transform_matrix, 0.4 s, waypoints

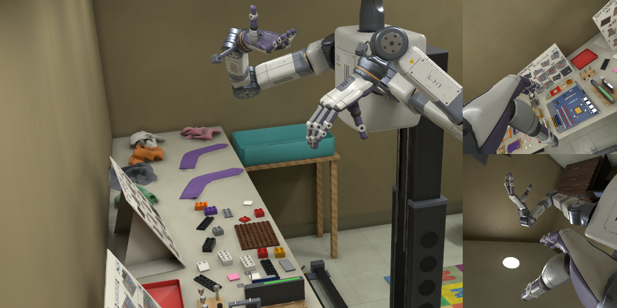R 367 86 745, -6 67 74, -57 58 -58, 96, tips 15 -12 123, 21 106 124, 4 106 125, -13 107 122, -28 104 102. L 311 451 537, 0 0 -100, -100 0 0, 96, tips 15 12 123, 21 -106 124, 4 -106 125, -13 -107 122, -28 -104 102. Base. Camera 715 1605 948, -14 -93 -34, -98 17 -7
right matrix: 0.819 -0.571 -0.058 0.367 0.454 0.583 0.674 0.086 -0.351 -0.578 0.737 0.745; gripper: 0.096; thumb: 0.015 -0.012 0.123; index: 0.021 0.106 0.124; middle: 0.004 0.106 0.125; ring: -0.013 0.107 0.122; little: -0.028 0.104 0.102
left matrix: 0.000 -1.000 0.001 0.311 -1.000 0.000 -0.001 0.451 0.001 -0.001 -1.000 0.537; gripper: 0.096; thumb: 0.015 0.012 0.123; index: 0.021 -0.106 0.124; middle: 0.004 -0.106 0.125; ring: -0.013 -0.107 0.122; little: -0.028 -0.104 0.102
base: 0.000 0.000 0.000

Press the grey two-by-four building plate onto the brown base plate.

right matrix: 0.261 -0.643 0.720 0.512 0.526 0.720 0.452 -0.006 -0.810 0.261 0.526 0.692
left matrix: -0.001 -1.000 0.001 0.311 -1.000 0.001 0.001 0.451 -0.001 -0.001 -1.000 0.537
